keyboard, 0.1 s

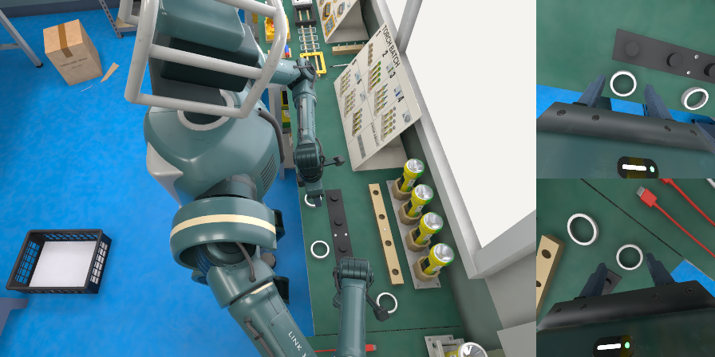R 161 951 184, 12 99 -10, -64 0 -76, 68. L 90 953 515, 17 98 2, 6 1 -100, 68. Base. Camera 1007, -6 86 51, 100 7 0

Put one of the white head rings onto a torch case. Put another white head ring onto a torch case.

R> a1 L> a2 f1
